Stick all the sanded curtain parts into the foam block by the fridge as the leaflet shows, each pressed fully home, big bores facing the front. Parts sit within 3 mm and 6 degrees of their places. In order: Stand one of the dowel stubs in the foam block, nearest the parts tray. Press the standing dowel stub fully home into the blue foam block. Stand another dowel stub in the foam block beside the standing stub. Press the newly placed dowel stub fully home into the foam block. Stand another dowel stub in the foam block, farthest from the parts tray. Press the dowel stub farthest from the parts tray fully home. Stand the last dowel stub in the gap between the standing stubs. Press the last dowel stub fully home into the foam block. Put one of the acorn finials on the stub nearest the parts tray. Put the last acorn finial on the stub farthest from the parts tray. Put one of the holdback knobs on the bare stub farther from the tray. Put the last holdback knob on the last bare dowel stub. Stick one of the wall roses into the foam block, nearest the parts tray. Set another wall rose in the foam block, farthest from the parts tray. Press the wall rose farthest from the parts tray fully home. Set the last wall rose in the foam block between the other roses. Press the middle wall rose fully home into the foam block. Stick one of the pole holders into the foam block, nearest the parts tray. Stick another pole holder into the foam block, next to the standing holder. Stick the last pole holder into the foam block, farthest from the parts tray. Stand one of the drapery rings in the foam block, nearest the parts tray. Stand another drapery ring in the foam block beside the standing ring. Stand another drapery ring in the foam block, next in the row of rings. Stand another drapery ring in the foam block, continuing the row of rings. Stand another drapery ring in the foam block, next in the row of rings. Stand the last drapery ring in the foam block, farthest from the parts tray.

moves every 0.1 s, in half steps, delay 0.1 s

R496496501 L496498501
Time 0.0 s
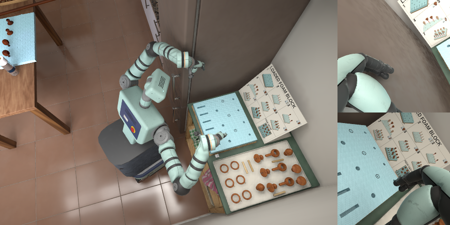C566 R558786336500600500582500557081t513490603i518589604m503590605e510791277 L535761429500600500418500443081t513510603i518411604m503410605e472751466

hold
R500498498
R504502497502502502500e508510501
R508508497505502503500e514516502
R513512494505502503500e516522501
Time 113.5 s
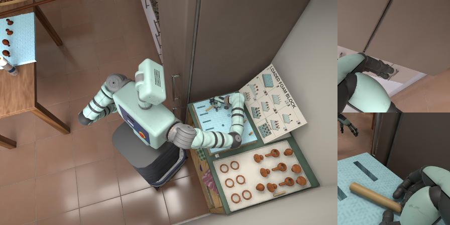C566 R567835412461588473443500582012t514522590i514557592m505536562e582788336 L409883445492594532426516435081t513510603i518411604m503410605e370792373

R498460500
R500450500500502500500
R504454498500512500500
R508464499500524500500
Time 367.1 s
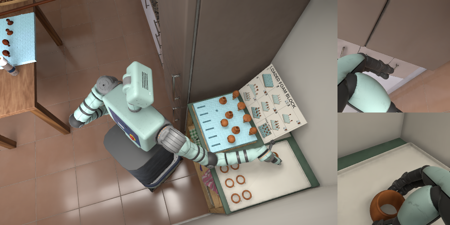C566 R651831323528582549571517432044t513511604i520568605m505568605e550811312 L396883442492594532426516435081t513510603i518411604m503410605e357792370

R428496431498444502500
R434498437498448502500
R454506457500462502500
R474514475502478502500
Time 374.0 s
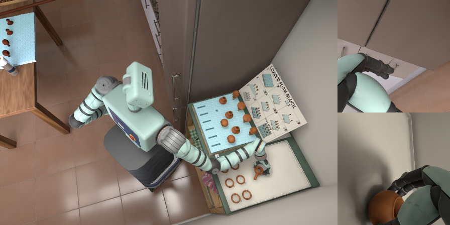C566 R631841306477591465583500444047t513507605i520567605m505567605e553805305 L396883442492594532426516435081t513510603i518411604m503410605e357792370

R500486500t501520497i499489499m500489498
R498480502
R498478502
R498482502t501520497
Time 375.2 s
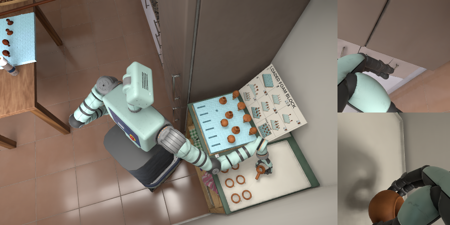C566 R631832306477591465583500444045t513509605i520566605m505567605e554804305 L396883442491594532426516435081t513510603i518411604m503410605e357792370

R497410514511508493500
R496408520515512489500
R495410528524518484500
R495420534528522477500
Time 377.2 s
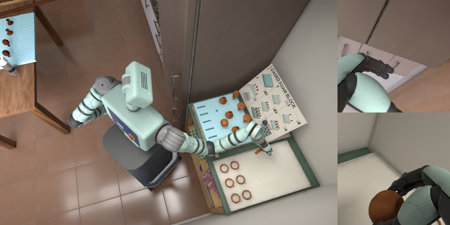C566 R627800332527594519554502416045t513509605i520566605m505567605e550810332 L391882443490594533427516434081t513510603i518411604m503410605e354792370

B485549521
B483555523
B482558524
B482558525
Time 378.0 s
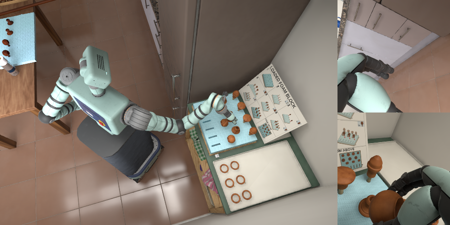C566 R583798377526594522564501423045t512509605i520566605m505567605e510810364 L335883454487594531437516424081t513510603i518411604m503410605e310792377

B495520508
hold
hold
hold
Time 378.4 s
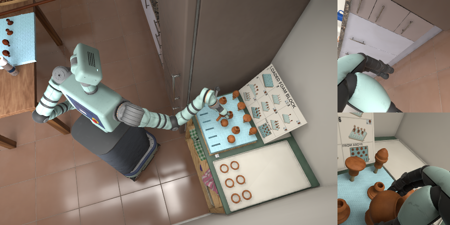C566 R576798383525594523566501425045t512509605i520566605m505567605e501810370 L327883456487594530438516423081t513510603i518411604m503410605e301792377

hold
hold
R490492506501502496500
R491494516510510486500
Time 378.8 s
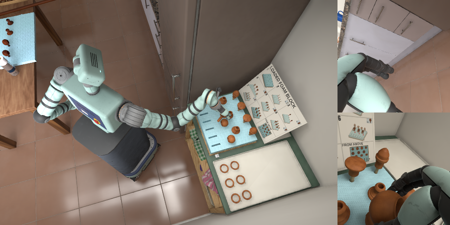C566 R577799383525594523566501425045t512509605i520566605m505567605e501810370 L328883455486594530438516423081t513510603i518411604m503410605e302792378

R491498526521518477500
R488500536525522469500
R487500540524524465500
R485504541523526463500e465528482
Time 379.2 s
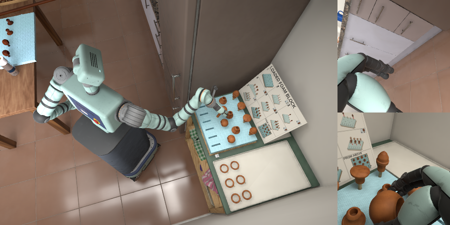C566 R576799389546583531555501416045t512509605i520566605m505567605e496814371 L328883455486594531438516423081t513510603i518411604m503410605e302792378

R483512541521526460500
R485522541519524460500t503520497i499490498
R487534542517524461500
R490550537513520466500e456522501
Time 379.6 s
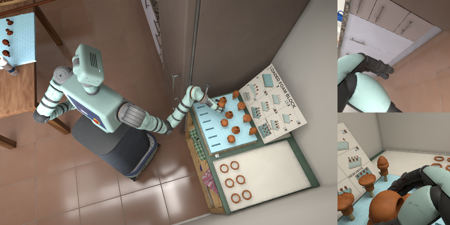C566 R573802398574559531537501407045t512509605i520566605m505567605e488820367 L328883455486594530438516423081t513510603i518411604m503410605e302792378

R492560531510514472500e452522510
R493552517507508483500e459518512
R496536505
R498518499
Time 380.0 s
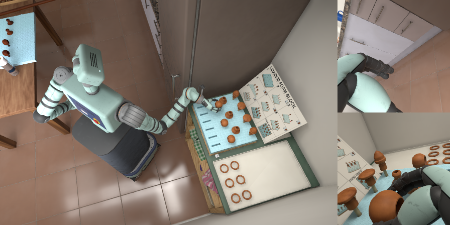C566 R572814404586544526529502404045t513509605i520566605m505567605e479824369 L328883455486594530438516423081t513510603i518411604m503410605e302792378

hold
hold
hold
R502502501499502502500
R504508499
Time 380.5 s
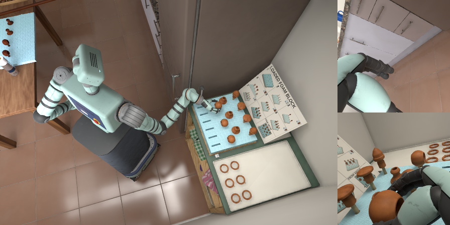C566 R572815404586544526529502404045t513509605i520566605m505567605e478825369 L328883455486594530438516423081t513510603i518411604m503410605e302792378

R506508500501502502500
R505508497501504502500
R502508499
R500506500
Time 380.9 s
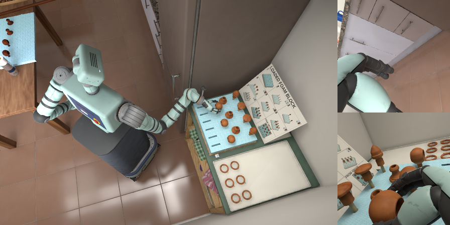C566 R573817403586545525526503404045t513509605i520566605m505567605e478824370 L328883455486594530438516423081t513510603i518411604m503410605e302792378

R500504500
R500504500
R500502500
hold
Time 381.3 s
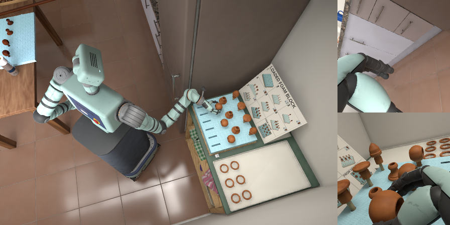C566 R573819403586545524526503403045t513509605i520566605m505567605e478825370 L328883455486594530438516423081t513510603i518411604m503410605e302792378

hold
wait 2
R498502499t502531493i498485497m500485496
R498508499t503540487i498480495m500481494
R499510502t503541487m500480494
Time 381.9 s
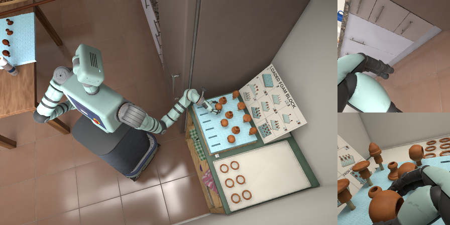C566 R573820403586545524526503403044t513509605i520565605m505567605e478825370 L328883455486594530438516423081t513510603i518411604m503410605e302792378

R499510502499500502500t503541486i498478494m499479493
hold
hold
hold
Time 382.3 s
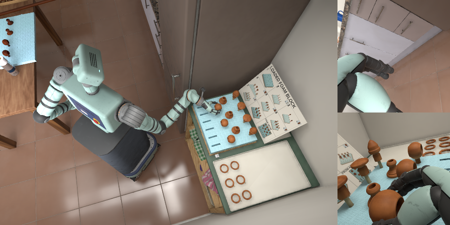C566 R573822404586546524526503403043t514510605i521565605m505567605e477825370 L328883455486594530438516423081t513510603i518411604m503410605e302792378

hold
R502500501
R502502501
R502506501
R502508501
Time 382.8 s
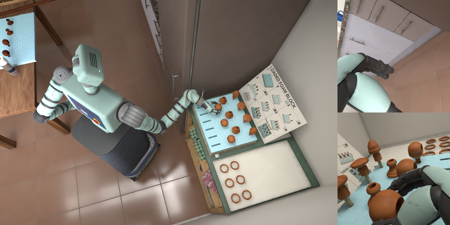C566 R573822404586546524526503403043t514510605i521565605m504567605e477825370 L328883455486594530438516423081t513510603i518411604m503410605e302792378

R503510503
R503512503
R503514505
R503516505
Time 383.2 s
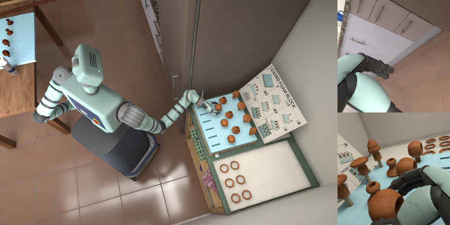C566 R573823404586545524526503403043t515511605i522566605m505567605e477825370 L327883455486594531438516423081t513510603i518411604m503410605e302792378

Rt500540486m500479494
R503506503
hold
hold
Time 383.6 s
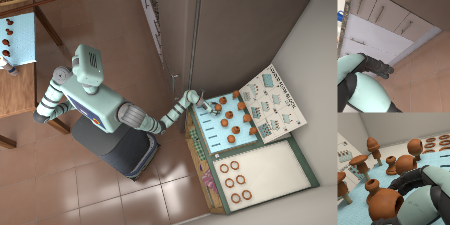C566 R573824404586545524526502403043t514511605i522566605m505567605e477825370 L328883455486594531438516423081t513510603i518411604m503410605e302792378

R502502501500500500500t500531492i497483497m500484496
R500498500t500511499i499494499m500494499
R500498500t500499500i500501500m500501500
R500498500t500499500i500501500m500501500
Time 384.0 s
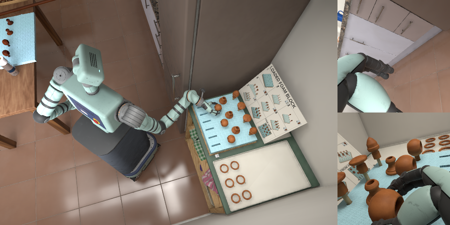C566 R573824404586545524526502403045t514509605i522566605m505567606e477825370 L328883455486594530438516423081t513510603i518411604m503410605e302792378

Rt500499500i500502500m500502500
Rt500499500i500502500m500502500
Rt500495499i500505500m500505500
Rt499491499i499510500m500510500
Rt499491500i498510500m500510500
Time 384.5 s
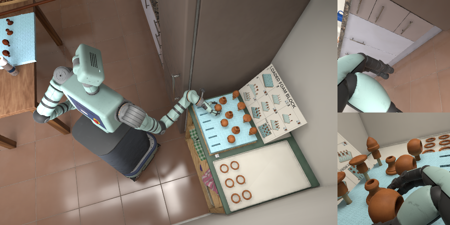C566 R573824404586545524526503403054t515505604i522571605m506572606e477825369 L328883455486594530438516423081t513510603i518411604m503410605e302792378

Rt499495500i498506500m500505500
Rt499499500
R500492500t499501500
R500482500
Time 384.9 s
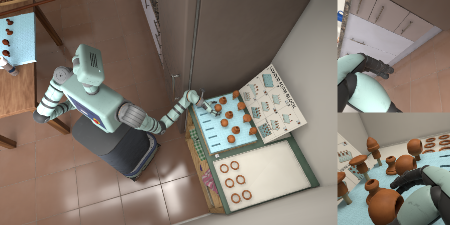C566 R573824404586545524526503403068t513499604i520579605m506580606e477825369 L328883455486594530438516423081t513510603i518411604m503410605e302792378

R501470498e508496502
R501460498e510494503
R498456499e510494509
R498458499
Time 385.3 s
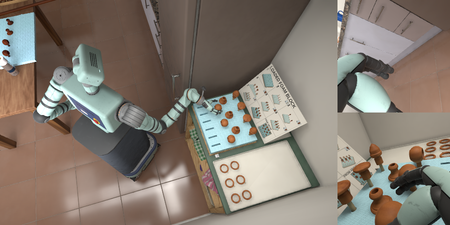C566 R573817403586545524526503403068t513499604i520579605m506579606e478824370 L328883455486594530438516423081t513510603i518411604m503410605e302792378

R500468500
hold
R500496500
hold
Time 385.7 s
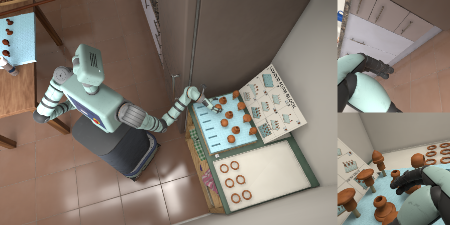C566 R573812403586545524526503403068t513499604i520579605m506579606e479824372 L328883455486594530438516423081t513510603i518411604m503410605e302792378

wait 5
R500498500m500499500
Rt500498500i498503500m499487497
Rt500494500i495506500m498469485
Rt500492499i494508499m499464469
Rt500493499i495506498m501472466
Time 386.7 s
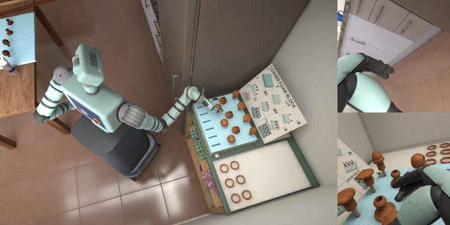C566 R573812403586545524526503403063t513495604i517585605m504556596e479824372 L328883455486594530438516423081t513510603i518411604m503410605e302792378

Rm501488476
hold
Rm500498494
Rm500500496
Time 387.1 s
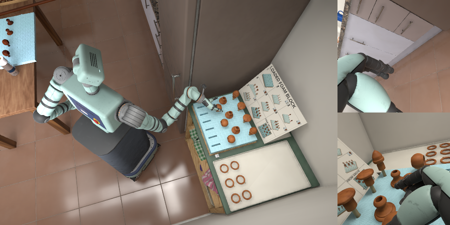C566 R573812403586545524526503403059t513490603i513586605m505537566e479824372 L328883455486594530438516423081t513510603i518411604m503410605e302792378

R502496486499498504500t500505501i499495499
R508494465495492511500t500509500i499489492
R513494437492484521500t500511495i500488490
R517492414490476528500t500513489i501490488e519498437
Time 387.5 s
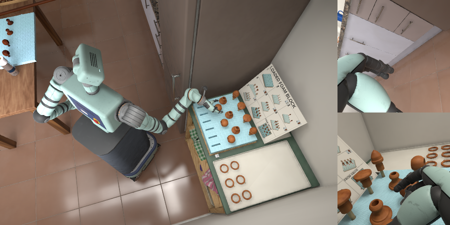C566 R574812398582551527530502405047t513497604i512576601m505537563e480824369 L328883456486594530438516423081t513510603i518411604m503410605e302792378

R521492400487472534500t500511488i501490493e526492426
R522490396483470533500t501511491i501490496e530484429
R523490394481470532500t501511496i501491499e532478430
R522492396479470532500t501510498e533472430
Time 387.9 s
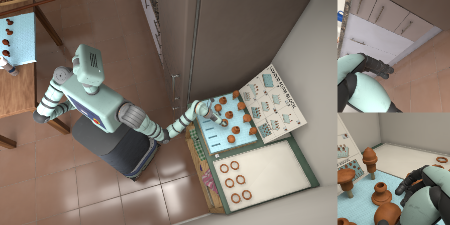C566 R579812376560572535549501413026t513511592i514563592m505537563e485822354 L328883455486594531438516423081t513510603i518411604m503410605e302792378

R521494398477470531500t501510499i501495500e535466431
R521492398478472529500t500503499i500498499e533460432
R521494398476472529500t500504498i501491496m500500498e531454432
R521496398472470528500t500497500i500498500m500500499
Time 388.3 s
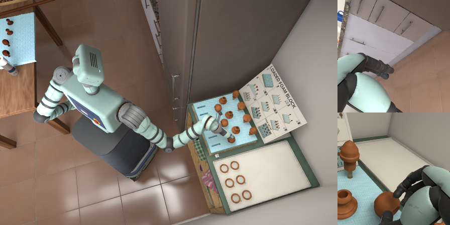C566 R583811353533589531568501426014t514521590i514558591m505537563e492815339 L328883455486594531438516423081t513510603i518411604m503410605e302792378

R520506402471470523500t500501500
R519520406471472521500t500503500i500497500
R518536412472474517500t501512496i502489495m500500498
R515554421474478514500t500501500i500499500m500500501
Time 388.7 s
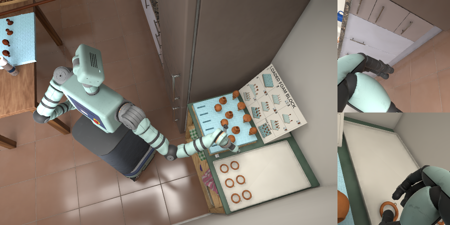C566 R587816330510598516582501443009t514523590i515553591m505537561e497804324 L328883455486594531438516423081t513510603i518411604m503410605e302792378

R513572435478482511500i499505502
R511584453483486508500
R505582472488490505500t500498501
R501572488494496500500
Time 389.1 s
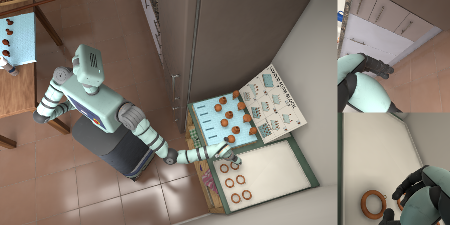C566 R590832316500600502589501455010t514524590i515555591m505537562e496800318 L328883455486594531438516423081t513510603i518411604m503410605e302792378

R499550498496500499500
hold
hold
R499498504
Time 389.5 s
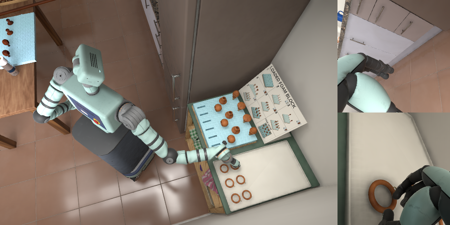C566 R590841315500600500590500456010t514523590i514556591m505537562e495801319 L328883455486594531438516423081t513510603i518411604m503410605e302792378

hold
R499506504500498500500
R501522504
R501530504
